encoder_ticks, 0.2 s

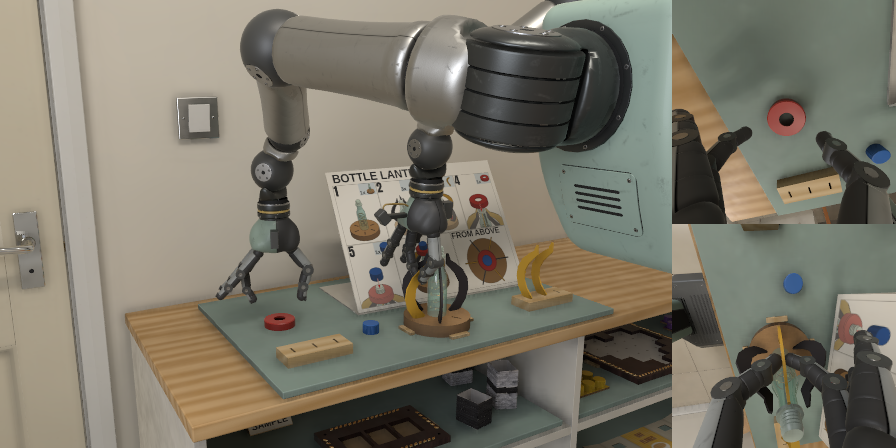R joints 115 -3 -127 97 -51 15 -172, 510 35 119, 11 0 -99, 99 0 11, 1, tips 0 -11 144, 23 84 143, 0 8 146, -23 84 143. L joints 103 22 -135 67 -57 26 -154, 656 256 76, 0 0 -100, -39 -92 0, 74, tips 0 47 145, 23 -100 132, 0 -45 147, -23 -102 130. Torso joints 786. Base. Camera -399 685 458, 86 -46 -22, -47 -88 -1
3361,2017,608,3148,1468,2217,93,1,0,-11,144,23,84,143,0,8,146,-23,84,143,3223,2295,514,2810,1405,2343,292,74,0,47,145,23,-100,132,0,-45,147,-23,-102,130,786,0,0,2048

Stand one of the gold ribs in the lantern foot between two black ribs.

3374,2020,617,3152,1458,2229,104,4,0,-14,144,23,87,141,0,11,146,-23,87,141,3224,2295,515,2811,1405,2343,292,75,0,47,145,23,-103,129,0,-45,147,-23,-104,129,786,0,0,2048
